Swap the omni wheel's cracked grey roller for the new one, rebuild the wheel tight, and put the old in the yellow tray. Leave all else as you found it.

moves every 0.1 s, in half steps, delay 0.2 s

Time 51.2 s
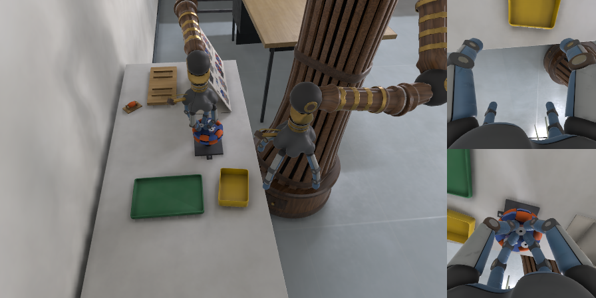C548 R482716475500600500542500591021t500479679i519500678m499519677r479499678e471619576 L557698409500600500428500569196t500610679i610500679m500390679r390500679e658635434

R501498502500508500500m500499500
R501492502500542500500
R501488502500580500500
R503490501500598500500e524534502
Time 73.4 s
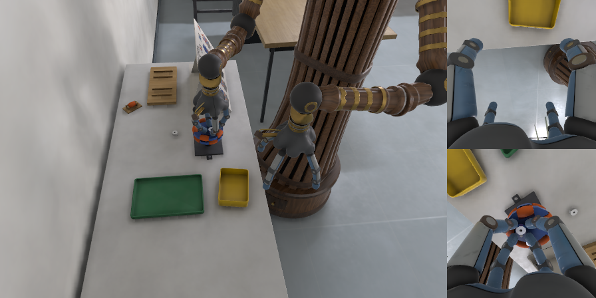C548 R493716470500600500470500595029t500475679i525500679m501524678r475500678e526659568 L557698408500600500428500569196t500610679i610500679m500390679r390500679e658635434

Rt500505500
Rt500505500i494500500m499496501r504500500
Rt500500499m499496500r505500500
Rt500503498i496500498m500497498r503500499
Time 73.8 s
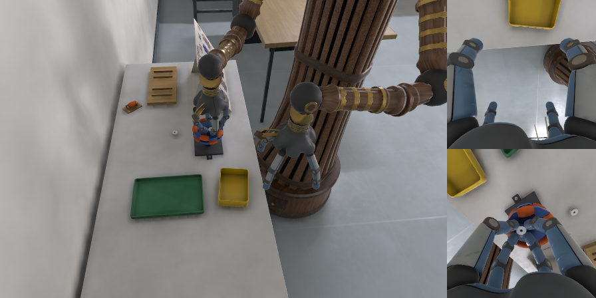C548 R493716470500600500470500595022t500480680i521500679m500521679r479500679e526660568 L557698408500600500428500569196t500610679i610500679m500390679r390500679e658635434

Rt500509495i488500493m500490494r510500494
Rt500515492i481500488m500483489r517500489
Rt500516492i479500487m500481489r519500489
Rt500515492r517499490
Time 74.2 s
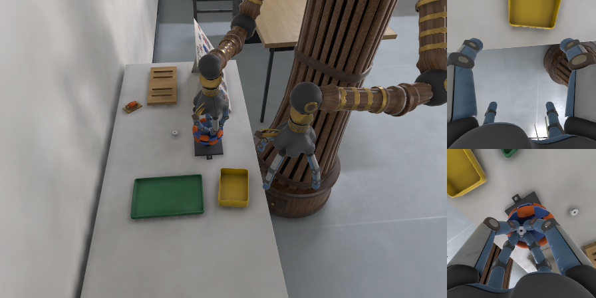C548 R493716470500600500470500595018t500480678i519500679m500518678r481500678e526660569 L557698408500600500428500569196t500610679i610500679m500390679r390500679e658635434

hold
hold
R499498503500458500500m500483490
R499498503500416500500
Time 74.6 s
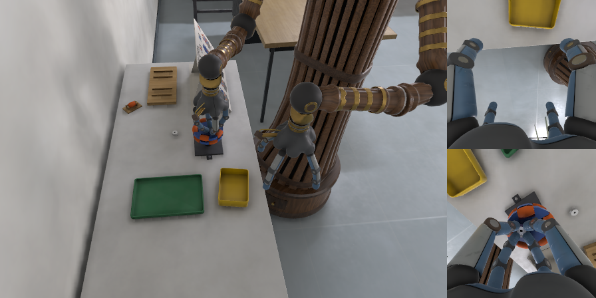C548 R493716470500600500470500595017t500481678i518500678m500518677r482500677e526660569 L557698408500600500428500569196t500610679i610500679m500390679r390500679e658635434

R501496504500402500500
R501496504500402500500e467488504
R500498504500402500500i480498488m502483490r517501490
R500498504499400498500
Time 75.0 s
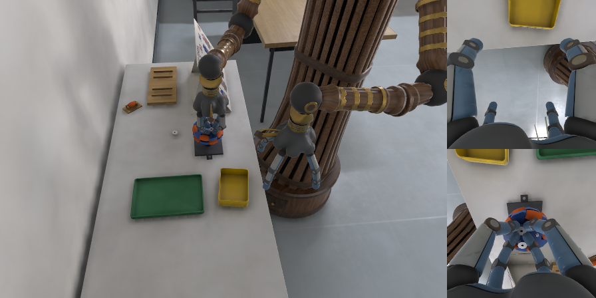C548 R493716470499600500415500553016t500482678i518501678m499518677r482500677e522658570 L557698408500600500428500569196t500610679i610500679m500390679r390500679e658635434

R500496504501398497500
R500498504500398500500e458482503
R500498504500398500500i480497488m502482490
R500496504499398498500
